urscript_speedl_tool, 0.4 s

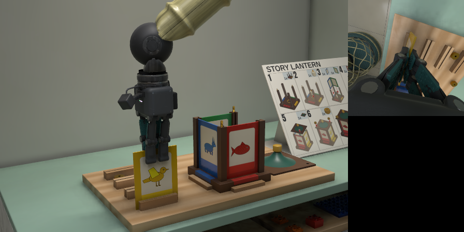R -47 291 915, 0 100 0, -47 0 88, 2. Camera 430, -1 22 97, 100 3 0

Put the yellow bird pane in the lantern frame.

speedl(in_tool([-0.007, 0.001, -0.061, 0.00, 0.00, -0.03]), a=5)
rq_move(255)
